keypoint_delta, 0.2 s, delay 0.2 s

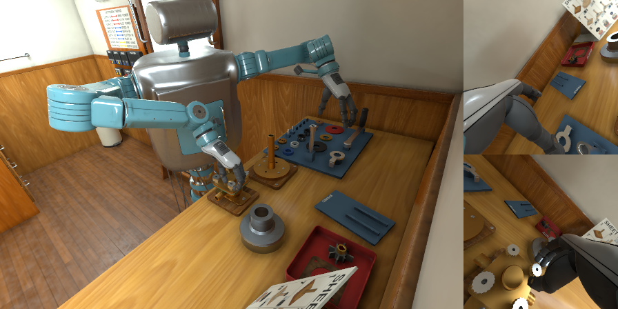R -45 453 558, -1 100 0, 74 1 -67, 31, tips 15 24 125, 24 70 125, 6 70 125. L 302 345 720, 0 100 0, -44 0 90, 96, tips 15 12 123, 24 -106 124, 6 -106 125. Base. Camera 1397, -5 54 84, 100 9 0

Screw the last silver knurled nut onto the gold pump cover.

R499506500497500467504500535t500506499i500496500m500496500 L500500500500499500500499500t500500500i500501500m500500500 B500500500
